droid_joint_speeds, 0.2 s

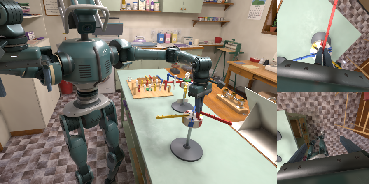R joints 144 71 -107 110 -60 115 -116, 331 -344 1291, -1 0 -100, -35 -94 0, 110. L joints 93 39 -86 72 -93 90 28, 590 255 1108, 13 -1 -99, -9 -100 0, 5. Torso joints 492. Base. Camera 888 -409 1511, -66 61 -44, 67 74 3

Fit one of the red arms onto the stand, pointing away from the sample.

[0.00, 0.00, 0.00, 0.01, 0.00, 0.00, 0.01, 0.00, 0.00, -0.24, -0.03, -0.47, 0.12, 0.21, -0.22, 1.00, 0.000, 0.000, 0.000, 0.00]
